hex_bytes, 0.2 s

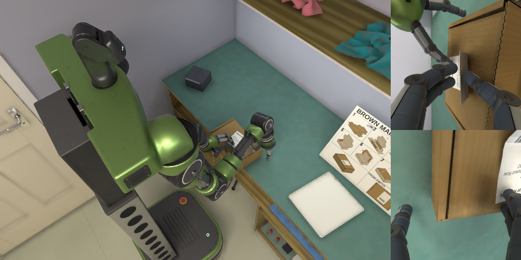R 165 1305 779, -22 93 29, -66 -36 66, 126, tips 0 -75 145, 12 75 146, -12 74 146. L 33 1253 782, 83 48 28, -42 88 -23, 9, tips 0 19 145, 12 -6 147, -12 -8 146. Base. Camera 2121, -9 82 57, 99 11 0

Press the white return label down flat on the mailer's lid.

7FF7F873680080080000C8008008008007F4803800800800800800800800800800F3E8007EF7F58007F07F48007EB7F4800800800
